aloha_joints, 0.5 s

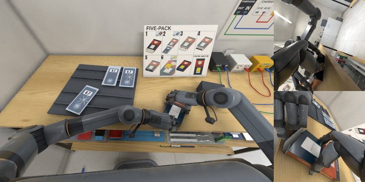R joints -22 52 9 123 -102 60 135, 393 -234 23, 12 4 -99, 60 79 10, 96, tips 17 -12 122, 29 102 125, 6 100 125, -17 101 121. L joints 33 35 -70 108 -82 23 86, 307 -178 24, 28 -63 -72, 50 74 -46, 6, tips 18 -30 123, 25 -67 124, 6 -36 73, -12 -33 68. Torso joints 636. Base. Head -4 53. Camera 124 -5 533, 60 -4 -80, -7 -100 0
[0.572, 0.616, -1.224, 1.890, -1.423, 0.394, 1.508, 0.06, 0.018, -0.030, 0.123, 0.025, -0.067, 0.124, 0.006, -0.036, 0.073, -0.012, -0.033, 0.068, -0.387, 0.906, 0.151, 2.155, -1.776, 1.055, 2.357, 1.00, 0.017, -0.012, 0.122, 0.029, 0.102, 0.125, 0.006, 0.100, 0.125, -0.017, 0.101, 0.121, 0.636, 0.000, 0.000, 0.000, -0.073, 0.921]

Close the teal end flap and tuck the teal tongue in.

[0.445, 0.553, -1.128, 1.808, -1.182, 0.569, 1.238, 0.06, 0.018, -0.029, 0.123, 0.026, -0.067, 0.124, 0.006, -0.036, 0.073, -0.013, -0.034, 0.067, -0.386, 0.906, 0.149, 2.155, -1.781, 1.055, 2.358, 0.86, 0.019, 0.003, 0.126, 0.029, 0.096, 0.126, 0.006, 0.097, 0.125, -0.020, 0.099, 0.122, 0.636, 0.000, 0.000, 0.000, -0.072, 0.920]
